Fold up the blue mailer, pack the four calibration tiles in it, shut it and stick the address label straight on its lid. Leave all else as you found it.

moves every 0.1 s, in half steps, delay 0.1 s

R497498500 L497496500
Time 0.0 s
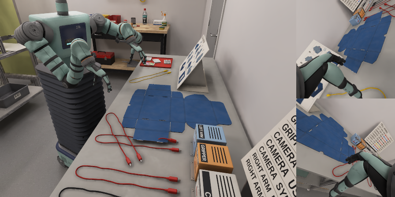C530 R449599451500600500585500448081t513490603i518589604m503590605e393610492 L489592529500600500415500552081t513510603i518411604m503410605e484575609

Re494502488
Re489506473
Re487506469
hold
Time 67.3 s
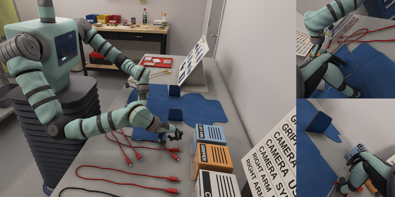C530 R529629388522597501597478506024t511515590i513565592m505536562e425606381 L498628432500600498489502599053t513508603i513421606m505464562e466592521

Rt500499500
Rt500499500
Lt503496500
Rt500499500 Li500503500
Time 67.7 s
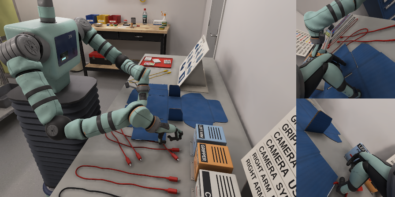C530 R529629388522597501597478506024t512514590i513565592m505536562e425606381 L498628432500600497490503599053t513508602i513421606m505464562e466592521

Lt503496501
Rt501498500 Li500503500
hold
hold
R499492504 Li500503501
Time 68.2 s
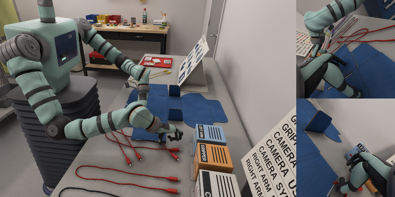C530 R529629388522597501597478506025t512513590i513565592m505536562e425606381 L498628432500600497490503599054t514509603i513421606m505464562e466592521

R492484509t502499500 Li500504501
R477486512t504499500
R467494509t502500501
R475504506t499501501
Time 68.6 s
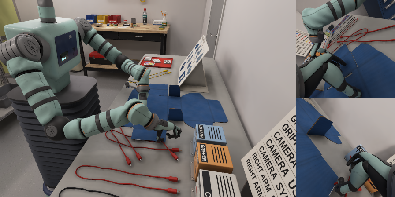C530 R526627390522597501597478506026t514512590i513565592m505536562e423607381 L498628432500600497490503599053t514508603i513421606m505464562e466592521

R489512501t499501500
R498514499t499501500
R501512498 Li500505500
R503508497
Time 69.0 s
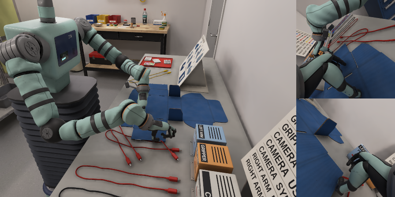C530 R522628391523597501597477506025t514513591i513565592m505536562e420609381 L498628432500600497490503599053t514508603i513421606m505464562e466592521

R504506498 Li500505501
R504506498 Li500506501
Rt499500500
Li500507501
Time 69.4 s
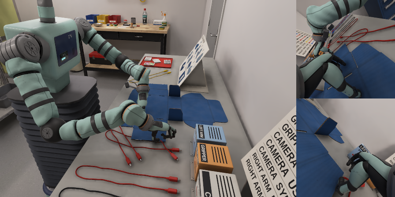C530 R522629391522597501597478506025t513513590i513565592m505536562e420609381 L498628432500600498490502599053t513508603i513421606m505464562e466592521

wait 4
Li501507501
Rt500499501
hold
R508508496
R513510497
R515510497
R517510495
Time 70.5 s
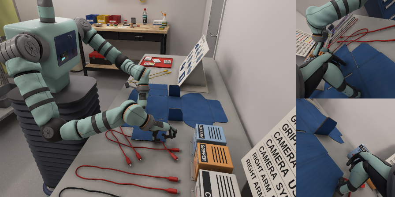C530 R523629391522598501597478506026t513513590i513565592m505536562e421608381 L498628432500600498490503599053t513508603i513421606m505464562e466592521

R519512495t500501500
R522512495t499502500
R524512496
R524512496t498504500
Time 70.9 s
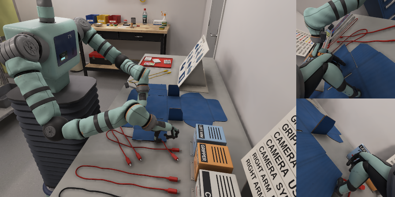C530 R525629391522598501597478506028t515511591i513565592m505536562e423607382 L497628432501600498489502599053t514507603i511420606m505464562e466592521

R523512493 Li504508502
R522514489t497506499 Lt503498500
R518514487 Li505509502
R515514484t494507499 Li505509502
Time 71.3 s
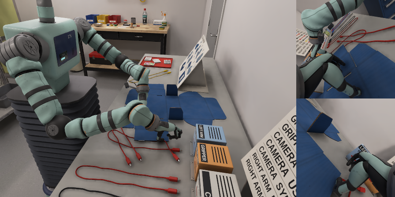C530 R528629390522598501597478506029t518509591i513565592m505536562e426606382 L498628432501600499489501599052t515506603i511419606m505464562e467592520

R515512484t492508499
R515512484t491509499 Li505509502
Rt490509498
Rt489510498
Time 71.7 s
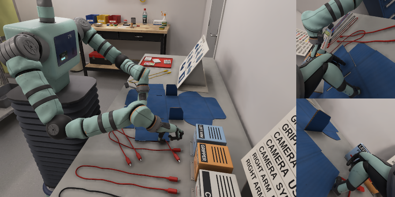C530 R529629389522598502597478506028t520510591i513565592m505536562e427605381 L498628432501600499488501599051t515504603i512419606m505464562e467591520

hold
Rt498501500 Lt502499500
Rt500498501
Rt502497501 Li502507501
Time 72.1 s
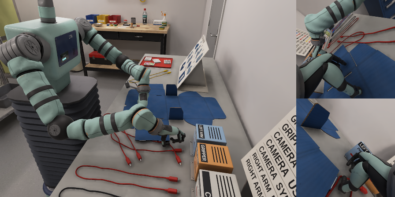C530 R531630387522598501597478506019t509519589i513565592m505536562e427605381 L498628431500600498489502599051t517506603i515420607m505464562e467592521

Rt503496501 Li502507501
Rt503496501 Li502506501
hold
Li501506501
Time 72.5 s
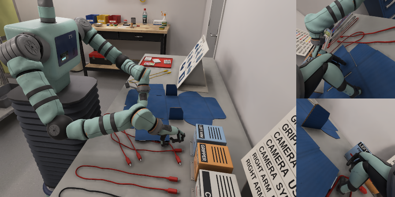C530 R531630387522597501597478506023t512515590i513565592m505536562e427605381 L498628431500600498489502599051t517506603i514420606m505464562e467592521

Rt501499500
hold
Li501505501
hold
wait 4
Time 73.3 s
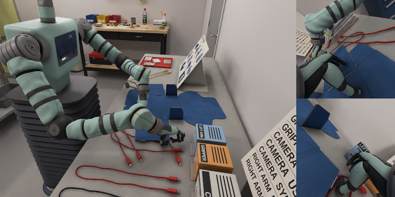C530 R531630387522597501597478506025t513513590i513565592m505536562e427605381 L498628431500600499489502599051t516505603i513420606m505464562e467592521

Li501504501
hold
Li501504500
hold
Li501503500
hold
Li501504501
Li501505501
Li501506501
hold
Li501507502
Li501508502
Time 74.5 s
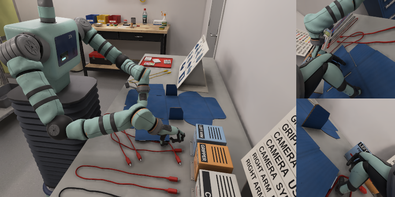C530 R531630387522597501597478506025t513513590i513565592m505536562e427605381 L498628431500600499489501599052t516506603i513419606m505464562e467592520

hold
Li501508501
hold
Li501507501
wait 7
R500486500 L498520506
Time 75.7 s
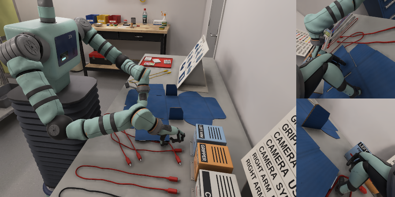C530 R531630387522597501597478506025t513513590i513565592m505536562e427605381 L498628431500600498489502599052t516506603i513420606m505464562e467592521

R500474497499498502500t500502500i500497500 L498516506
R497476482492490507500i500497499 L499516507502502501500
R492482465484484513500t501510498i502490497m500500498 L498516509502504501500
R491486460481480518500t500503500i500498500m500501500 L494516511503506500500
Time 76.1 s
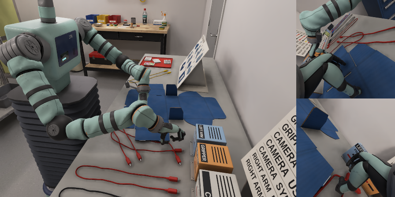C530 R530626384519598498598481512022t513515590i514563591m505536562e428603379 L498628431500600499490501600051t517505603i513419606m505464562e467592521

R493490461479480519500t501506499i501493499m500500499 L492514514503510500500
R493492464481480518500t500498501i499503502m500500501 L492514517500512500500
R496492466484482513500 L493514518500512500500i503508501
R501496470491488508500i499504501 L493516518502510501500i503507501
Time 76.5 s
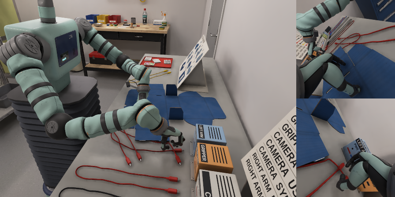C530 R528625375507599486596497528015t514520590i514558591m505536562e431596373 L497628433500600499497501600047t516501603i512420606m505464562e467591522

R503500477497494503500 L495516516502508501500
R503500487500496500500t500499500
L497516510i502507501
Lt501506500i502508501
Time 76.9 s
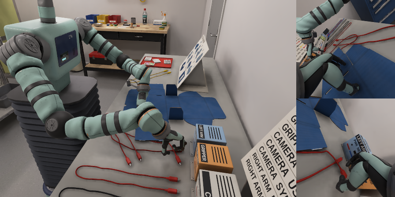C530 R529625370506599484594500533019t514518591i514561592m505536562e433593371 L496628434500600500502500600044t516498603i513420606m505464562e467591523

L497516510499502502500t502505501
hold
R500498503 Lt504506500
L501518508500500500500t503507499i501505501
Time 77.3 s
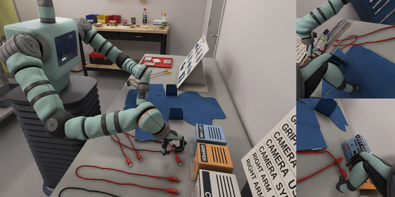C530 R529625370506599484594499533019t514517591i514561592m505536562e433593371 L496628434500600499502501600041t515497604i514423606m505464562e467591523

Lt502507499
Li500505501
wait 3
Li499503500
hold
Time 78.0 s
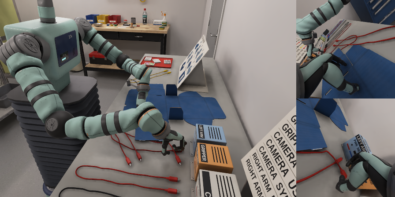C530 R529625370506599484594499533019t514517591i514561592m505536562e433593371 L496628434500600499503501600042t515498604i514423607m505464562e467591523

hold
Li499502500
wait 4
Li499502500
Rt500499500i500501500 Lt502504501i499504501
R495496506500494500500t500496500i500504500 L501504508t502503501i499505501
R490496512503486500500 L501484511t501503502i499503501
R482494522507476501500 L505464535497496500500t499501498i500503493
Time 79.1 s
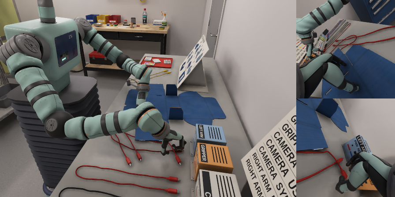C530 R528625371507599485593499536022t514515591i514563592m505536562e433593371 L496628434500600500503500600043t516499605i513425607m505464562e468591523

R473492530510468500500 L509450572493494499500t497493491i500503487
R468490533511464499500 L511460604490492500500t497492487i500503485
R465490534511462499500 L514478619490492500500t498492487i500505490
R468492533511462499500 L518490625493492499500t499493492i500501496
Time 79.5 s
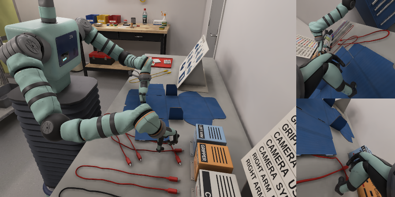C530 R523624377510599493582496557025t514514591i514565592m505536562e430594369 L499620451501600494498506600033t513492596i513431594m505464562e468591537

R472494531513462500500 L519492626494492501500t500498496i501503499e463506596
R472494531512460502500 L521494624492492501500t500498499i500502500
R469494532512460502500e507502508 L519494623492492501500t501494499i501506499
R469494532513462500500 L516494626493494499500t500499500i500501500
